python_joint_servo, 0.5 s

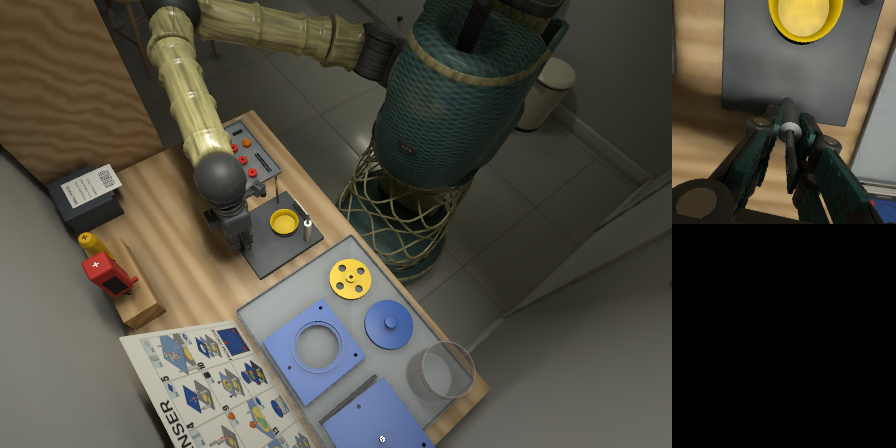R joints 112 44 79 107 106 90 -96, 705 -153 89, 0 0 -100, 39 92 0, 16. Torso joints 473. Camera 916 192 879, -42 -22 -88, -60 80 9
arm.servo_j([1.955, 0.767, 1.375, 1.867, 1.851, 1.563, -1.667])
arm.gripper.move(0.016)
torso.move(0.473)

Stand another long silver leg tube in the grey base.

arm.servo_j([1.955, 0.768, 1.375, 1.868, 1.849, 1.563, -1.675])
arm.gripper.move(0.026)
